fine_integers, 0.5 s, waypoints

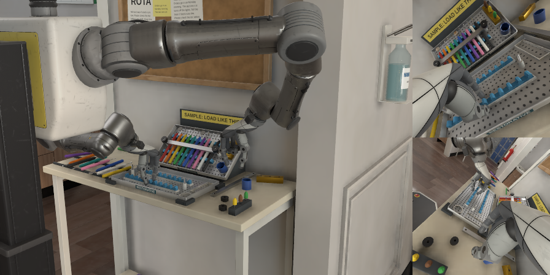R 478 -272 118, 1 0 -100, 4 100 0, 20, tips 14 25 134, 17 76 136, 7 47 81, -11 44 71. L 414 20 25, 6 1 -100, -100 -4 -6, 8, tips 16 -33 134, 17 -67 136, 7 -47 72, -11 -44 65. Camera -645 -1021 545, 77 59 -25, 60 -80 -1
47822,-27156,11772,579,31349,-7,1991,1440,2531,13429,1665,7592,13551,669,4693,8069,-1063,4391,7140,41399,2020,2468,-22259,21471,-518,752,1573,-3339,13411,1670,-6680,13560,741,-4743,7168,-1095,-4424,6548

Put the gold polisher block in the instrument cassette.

58808,-27650,11942,12196,27726,-715,2018,1465,2503,13434,1680,7677,13552,648,4675,8029,-1063,4398,7140,41733,5400,7216,-20261,23405,-587,728,1625,-3362,13419,1639,-6673,13553,671,-4691,7757,-1095,-4324,7048
